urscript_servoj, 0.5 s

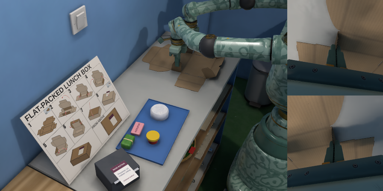R joints 85 9 -88 46 115 -101 63, 604 -110 49, -7 0 -100, 9 -100 -1, 1. L joints 86 9 -90 52 116 -101 80, 586 87 50, -7 -1 -100, 9 -100 0, 1. Torso joints 315. Base. Camera 60 1347 971, 38 -66 -64, -87 -50 0
servoj([1.4877, 0.1544, -1.5439, 0.8034, 2.0057, -1.7641, 1.1045]) # right
rq_move(253) # right
servoj([1.4973, 0.1600, -1.5789, 0.9068, 2.0272, -1.7565, 1.3892]) # left
rq_move(253) # left
set_torso([0.315])
set_base([0.000, 0.000, 0.0000])

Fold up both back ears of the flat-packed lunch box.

servoj([1.5285, 0.3635, -1.6607, 1.3204, 1.7500, -1.5233, 1.3930]) # right
rq_move(255) # right
servoj([1.5366, 0.3329, -1.6774, 1.3472, 1.7566, -1.5680, 1.6040]) # left
rq_move(254) # left
set_torso([0.314])
set_base([0.000, 0.000, 0.0001])
